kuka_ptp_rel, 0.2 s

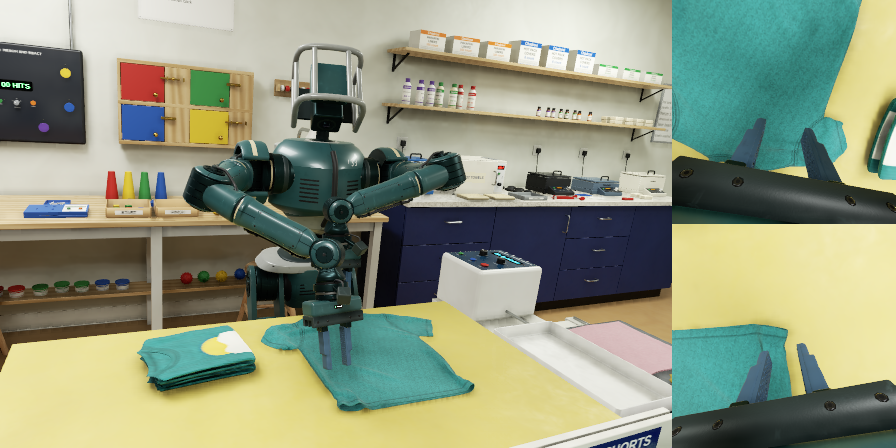R joints 93 29 -110 81 -100 58 -131, 594 -144 888, 33 5 -94, 14 -99 0, 32. L joints 103 1 -109 100 -86 71 -80, 374 -65 926, 11 1 -99, 6 -100 0, 45. Torso joints 395. Base. Camera 1376 -496 1368, -90 37 -23, 37 93 8

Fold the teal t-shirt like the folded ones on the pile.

R: PTP_REL {A1 -0.86, A2 -1.15, A3 -0.08, A4 -1.66, A5 -0.26, A6 -0.36, A7 0.64}
L: PTP_REL {A1 -2.32, A2 -7.35, A3 0.93, A4 -6.77, A5 1.10, A6 0.68, A7 2.98}
